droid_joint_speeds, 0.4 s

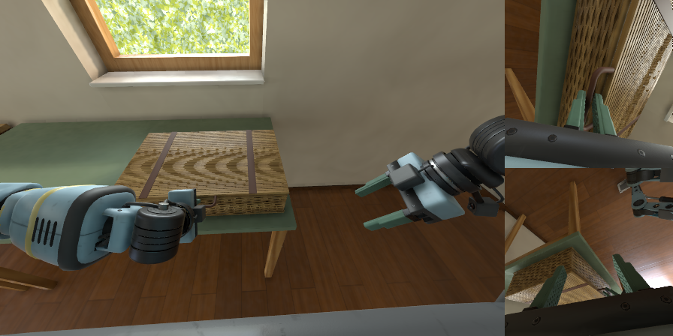R joints 107 83 -72 135 108 -72 -24, 366 -260 215, 12 46 -88, -97 26 1, 72. L joints 109 40 -103 138 32 -91 12, 451 142 115, 68 1 -73, 73 0 68, 13. Torso joints 422. Base. Head -3 46. Camera 187 -4 531, 70 -4 -72, -5 -100 0

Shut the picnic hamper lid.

[0.00, 0.00, 0.00, 0.00, 0.00, 0.00, 0.00, 0.34, -0.05, 0.01, -0.04, -0.02, -0.08, 0.04, -0.01, 0.89, 0.000, 0.000, 0.000, 0.000, 0.00, 0.00]
